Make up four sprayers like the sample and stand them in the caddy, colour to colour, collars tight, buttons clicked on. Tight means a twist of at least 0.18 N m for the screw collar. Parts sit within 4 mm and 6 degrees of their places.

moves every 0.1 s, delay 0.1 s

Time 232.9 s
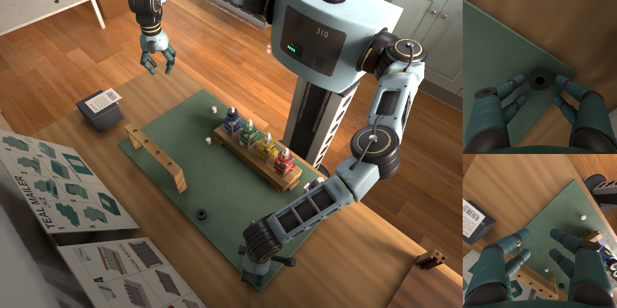C557 R442660443500600500600500503030t519477631i519523631m481523631r481477631e466614515 L518709295500600500474500403044t518530631i519470631m481470631r481530631e579627333

Lt500494500i500506500m500506500r500493500
Lt500488500i500512500m500512500r500488500
Lm500512500
Lt500497499i500506499m500506499r500494498
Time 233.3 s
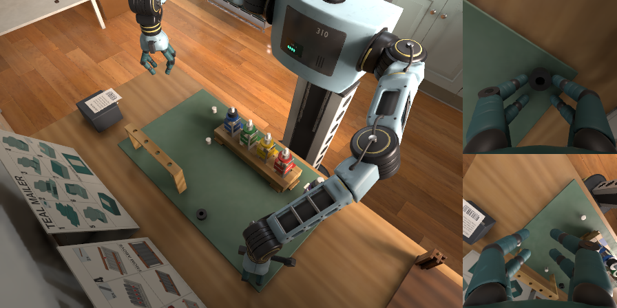C557 R442660443500600500600500503030t519477631i519523631m481523631r481477631e466614515 L518710295500600500474500403028t518521631i519478631m481478631r481521632e579627334

Lt500494498i500511496m500510497r500490496
Lt500490496i500517493m500514494r500485494
Li500516494
Lt500488497i500516495m500509497r500490497
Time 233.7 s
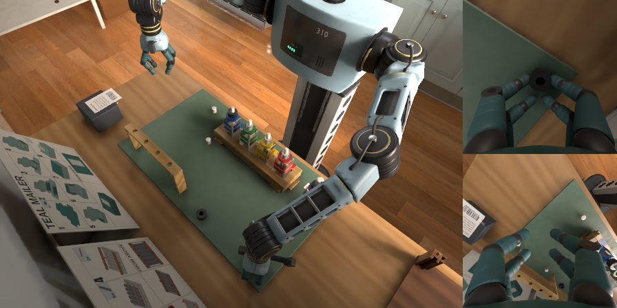C557 R442660443500600500600500503030t519477631i519523631m481523631r481477631e466614515 L518709295500600500474500403025t518521630i519480630m481491627r481508627e579627334

Lr500496499
Lm500502500
Li500517494
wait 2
L502491501
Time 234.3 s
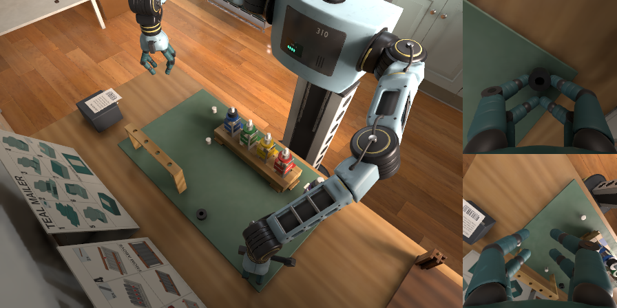C557 R442660443500600500600500503030t519477631i519523631m481523631r481477631e466614515 L518709295500600500474500403025t518520631i519479631m481493627r481506627e579627334

L503481504500499500500
L506468513500496500500
L509459526500492500500e527466487
L514455541500488500500e535459488
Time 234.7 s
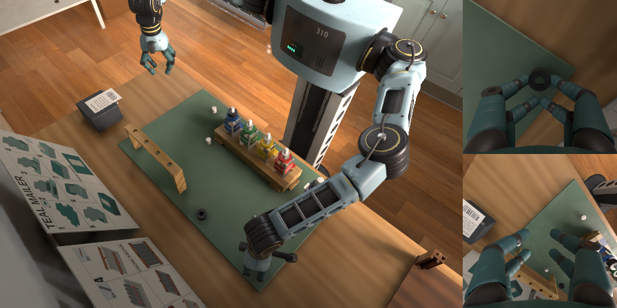C557 R442660443500600500600500503030t519477631i519523631m481523631r481477631e466614515 L519702298500600499478499403025t518520631i519479631m481493627r481506627e584621331

Re500498498 L517454552500484500500
L520457560501481500500
R501499500 L521459564502478500500
L522462566502477499500
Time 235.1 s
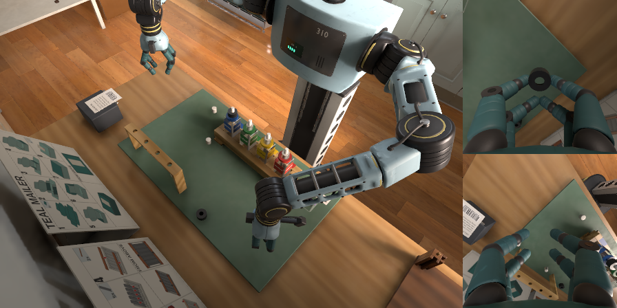C557 R442659443500600500600500503030t519477631i519523631m481523631r481477631e466614515 L524688315499600498496498400025t518520631i519479631m481493627r481506627e596608328

L522464567502476499500
L522466568501476499500
L522467569501476499500
L522468569501477499500
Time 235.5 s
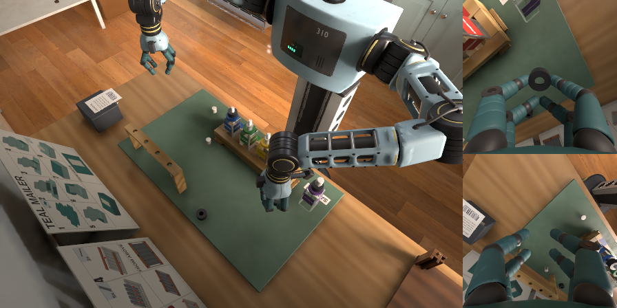C557 R442660443500600500600500503030t519477631i519523631m481523631r481477631e466614515 L530677336499600498522498403025t518520631i519479631m481493627r481506627e604601329

L522469569502478499500
L522472566502481499500e503479506
L520474562501484499500
L517479551501488499500
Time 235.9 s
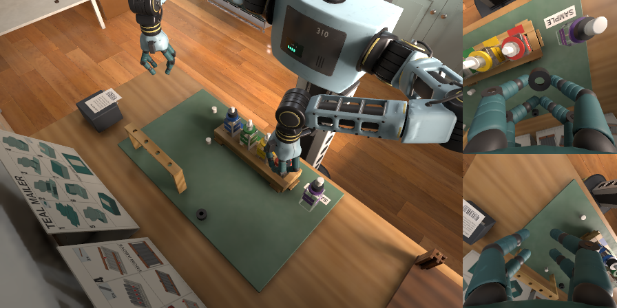C557 R442660443500600500600500503030t519477631i519523631m481523631r481477631e466613515 L536667357499600498543499410025t518520631i519479631m481493627r481506627e606594331

L514485539501492499500
L509491524
hold
L503498504501499500500
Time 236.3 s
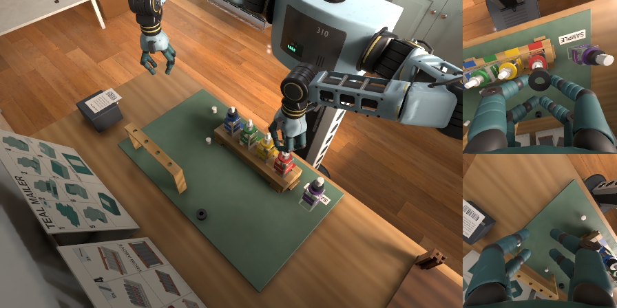C557 R442660443500600500600500503030t519477631i519523631m481523631r481477631e466613515 L539664367500600499549499413025t518520631i519479631m481493627r481506627e604591332

hold
hold
hold
L500506501
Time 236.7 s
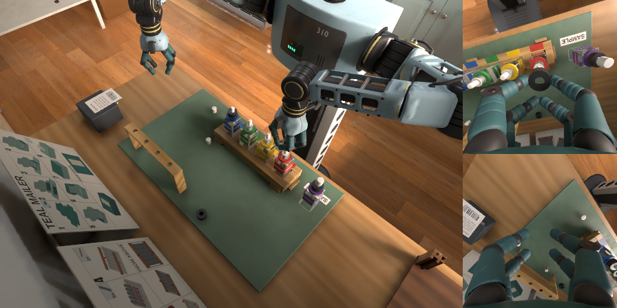C557 R442660443500600500600500503030t519477631i519523631m481523631r481477631e466613515 L539663367500600499549499413025t518520631i519479631m481493627r481506627e605591332

L499512501
L499519501501500500500
L500523500
L501524500
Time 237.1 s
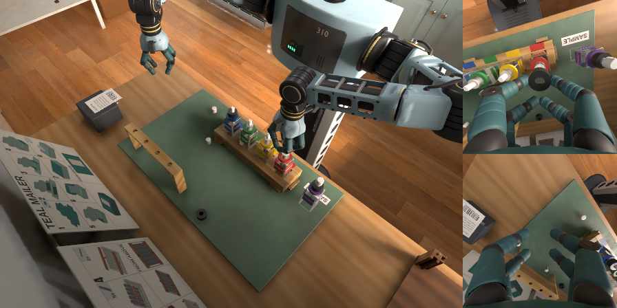C557 R442660443500600500600500503030t519477631i519523631m481523631r481477631e466613515 L538668367500600500549500413025t518520631i519479631m481493627r481506627e603593331

L502521500500500500500
L502517501
L502514501
L502511501
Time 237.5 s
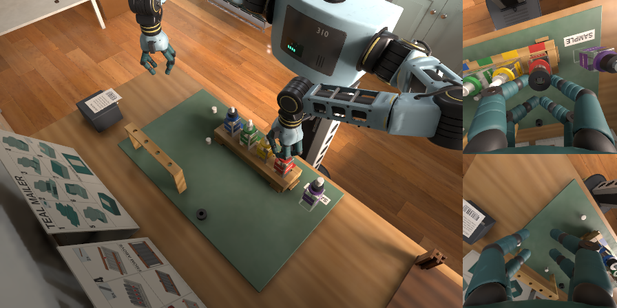C557 R442660443500600500600500503030t519477631i519523631m481523631r481477631e466613515 L538674367501600500549500413025t518520631i519479631m481493627r481506627e601595331

L502510500
L502508499
L502507499
hold
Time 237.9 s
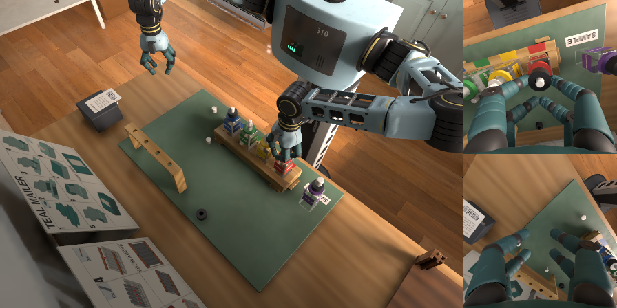C557 R442660443500600500600500503030t519477631i519523631m481523631r481477631e466613515 L539677367500600500549500413025t518520631i519479631m481493627r481506627e600596330

hold
L501503500
hold
hold
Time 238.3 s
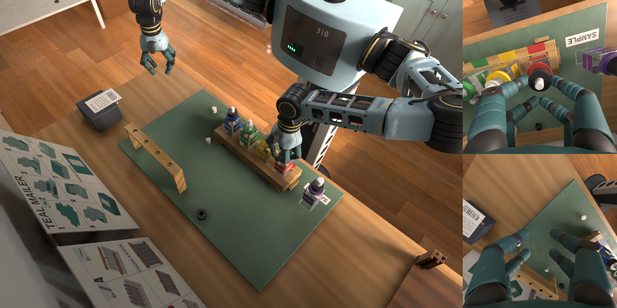C557 R442660443500600500600500503030t519477631i519523631m481523631r481477631e466613515 L539678367500600500549500413025t518520631i519479631m481493627r481506627e600597330

L500500503500515500500
L499500505500531500500t500492497i500514495m500499500r500501500e495499501
L499500508500551500500t500493498i500513496m500498501r500502501e493500501
L500500510500563500500i500512497e493501501
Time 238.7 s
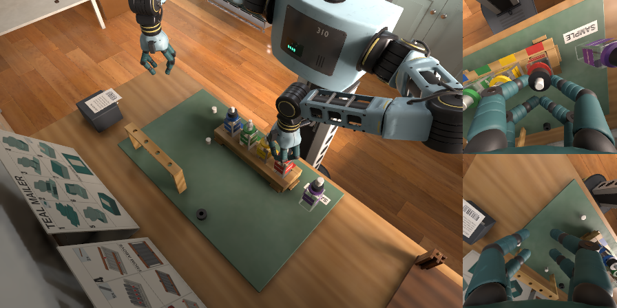C557 R442660443500600500600500503030t519477631i519523631m481523631r481477631e466613515 L538678368500600500525500403026t518521631i519479631m481492627r481507627e599597330

L502500512500571500500i500513496e494502500
L504500512500574500500t500491497m500501500r500499500e496503499
L507500511500576501500e499503499
L509500510500576501500t500492498m500500499r500500499e501504499
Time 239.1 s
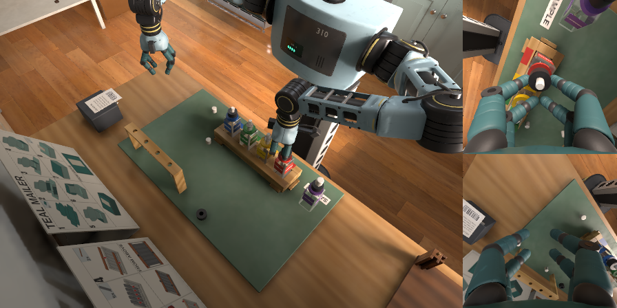C557 R442660443500600500600500503030t519477631i519523631m481523631r481477631e466614515 L539678372500600500449500414026t519521631i519479631m481491628r481507627e597598330

L511500508500577500500e504504498
L512500506500576500500e506504498
L513500503500576500500e509504498
L513500501501576500500t500491497i500514496m500501500r500499500e512504497
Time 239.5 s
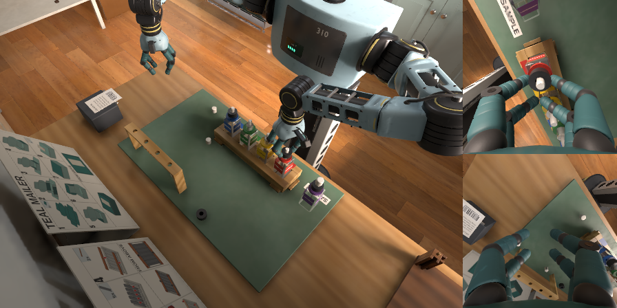C557 R442660443500600500600500503030t519477631i519523631m481523631r481477631e466614515 L542678374500600500405500470026t519521631i519479631m481491627r481508627e598598330

L513501499500577500500t500490497i500515496m500502500r500498500e512506497
L512500496500577500500i500515495e514505497
L511500494500577500500e515505497
L510500492501576500500t500491497i500514496e516504498
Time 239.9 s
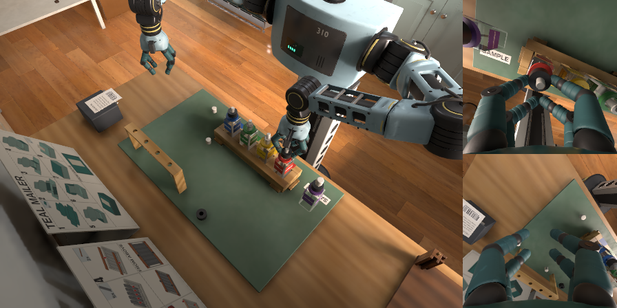C557 R442660443500600500600500503030t519477631i519523631m481523631r481477631e466614515 L546678373500600500419500559025t519521631i519479631m481492627r481507627e603600329

L508501490501576500500t500492497i500513496m500499500r500501500e516503498
L506501489501577500500t500493498i500512497m500498501r500502501
L504501488500577500500i500511497m500497501
L501500488500577500500t500492497i500512496m500499500
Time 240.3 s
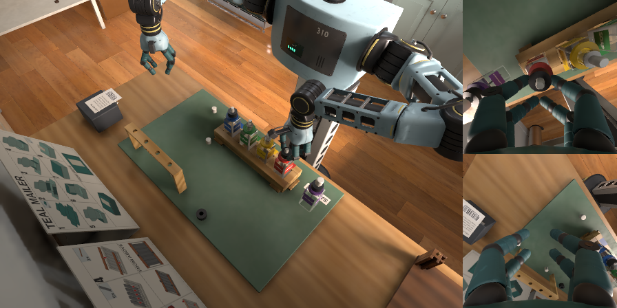C557 R442660443500600500600500503030t519477631i519523631m481523631r481477631e466613515 L548679370500600500490500599026t519521631i519479631m481491628r481508627e608601328

L498500489500576500500r500499500e504505499
L496500489500576500500t500491497i500513496m500501499e503502499
L494501491500576500500t500490497i500515495m500503499r500497498e497502500
L492501492501577500500t500489496i500517494m500505498r500496497e495501500
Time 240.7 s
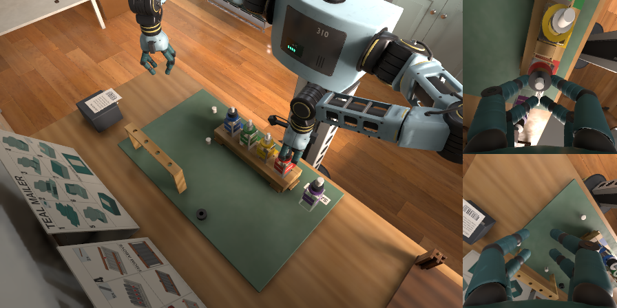C557 R442660443500600500600500503030t519477631i519523631m481523631r481477631e466613515 L546679366500600500567500575026t519521631i519479631m481491627r481507627e609603328

L490500494501577500500r500496498e492501500
L489500496501576500500e490501500
L490500499500568500500t500488497i500517494e489501500
L492500501500558500500i500518494e490500500
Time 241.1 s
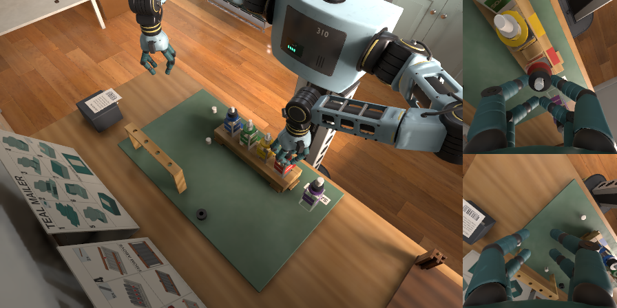C557 R442660443500600500600500503030t519477631i519523631m481523631r481477631e466614515 L543679365501600500600499502025t519521630i519479631m481493627r481506626e607603328

L495500501500539500500
Lt500489496i500517494
Lt500490497i500516495m500501500r500499500
Lt500491497i501514496m500500501r500500501
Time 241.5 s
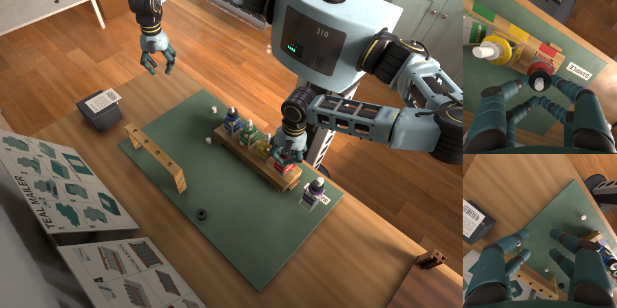C557 R442660443500600500600500503030t519477631i519523631m481523631r481477631e466614515 L541679365501600500595499469025t519521631i519479631m481492627r481506626e605603328

Lr500501500
Li501513496m500499500r500501500
Lt500496499i500507499
Lt500499500i500501500m500500499r500499500
Lt500502500i500498500m500498500r500501500
Lt500504500i500496500m500496501r500504501
Lt500508500i500492500m500487502r500514502
Lt500508500m500485503r500516503
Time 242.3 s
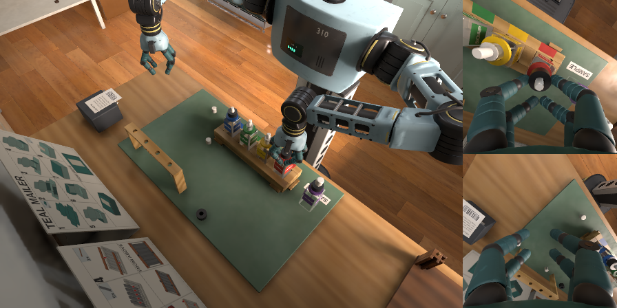C557 R442660443500600500600500503030t519477631i519523631m481523631r481477631e466614515 L541679365501600500595499469032t519524631i519476631m481489628r481509627e605603328

Lt500504500i500497500m500486503r500515503
Lt499500500m500491502r500510502
L503500501500492501500t500498500m500495501r500506501
L505500502500478501500
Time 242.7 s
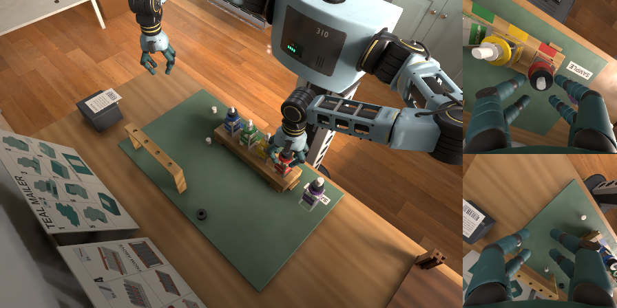C557 R442660443500600500600500503030t519477631i519523631m481523631r481477631e466614515 L541679365501600500595499469042t519529631i519471631m481475630r481524630e605603328

L508500504500459501500m500498500r500502500
L509500505500442500500e504499500
L509500507500431500500e501497501
L507500508500425500500e499496501
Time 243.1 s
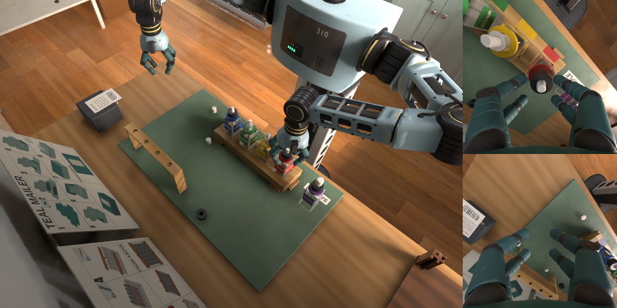C557 R442660443500600500600500503030t519477631i519523631m481523631r481477631e466614515 L543679366500600500599500513040t519528631i519472631m481472631r481527631e607603328

L504500508500423500500e497497501
L502499507500422500500e496497501
L500499507500423500500e494496501
L498499506500422500500
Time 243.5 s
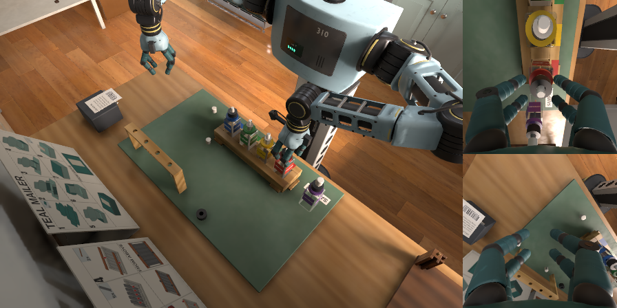C557 R442660443500600500600500503030t519477631i519523631m481523631r481477631e466614515 L544679368500600500557500582040t519528631i519472631m481472631r481528631e606602328

L497500504500422500500
L497500502500422500500
L498500501500422500500e496496501
L500500500499422500500
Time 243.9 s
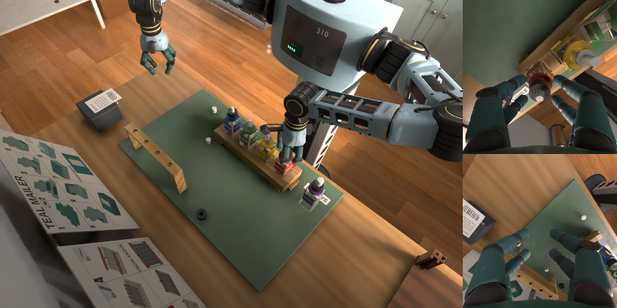C557 R442660443500600500600500503030t519477631i519523631m481523631r481477631e466613515 L543679370500600500476500597040t519528631i519472631m481472631r481528631e604601329

L501500500499422500500t500495500i500505500m500504500r500496500
L501500500499423500500
L501500500500423500500t500495500i500505500m500504500r500496500e499497501
L501500500500422500500t500499500m500502500r500498500
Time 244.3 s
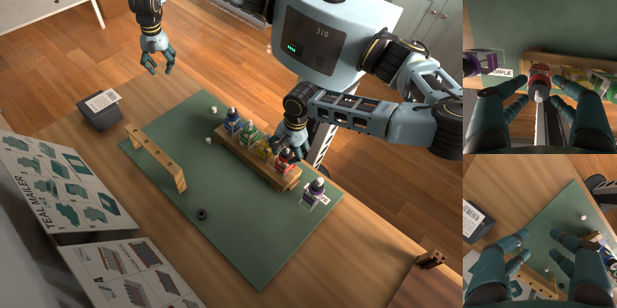C557 R442660443500600500600500503030t519477631i519523631m481523631r481477631e466614515 L543679370500600500416500555034t519524631i519475631m481474631r481525631e603600329

L501499500500422500500t500494498i500510497m500509498r500491498
L501499501500422500500t500497499i500504499m500503499r500497499
L501499501499427500500t500493498i500510497m500510497r500490497e498496501
L501500500500435500500t500502501i500496501m500498501r500503501
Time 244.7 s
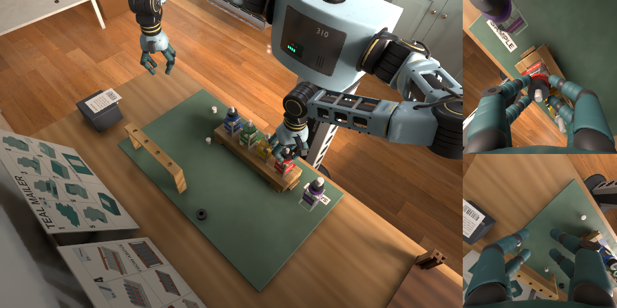C557 R442660443500600500600500503030t519477631i519523631m481523631r481477631e466614515 L543679370500600500407500463022t519519630i519482630m481480630r481519630e603600329

L501500500500450500500
L501500500500470500500i500494502m500495502
Lt500491501i500509501m500509501r500491501
Lt500497499i500505499m500504499r500495499
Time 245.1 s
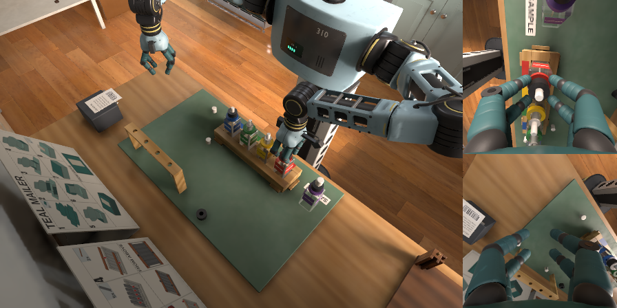C557 R442660443500600500600500503030t519477631i519523631m481523631r481477631e466614515 L543679370500600500438500422026t519521631i519479631m481479631r481521631e603599329

Lt500497500i500503500m500503500r500497500
Lt500495500i500505500m500504500r500496500
L502500500500507500500t500497501i500503501m500503501r500497501
L502500500500521500500t500495500i500504500m500504500
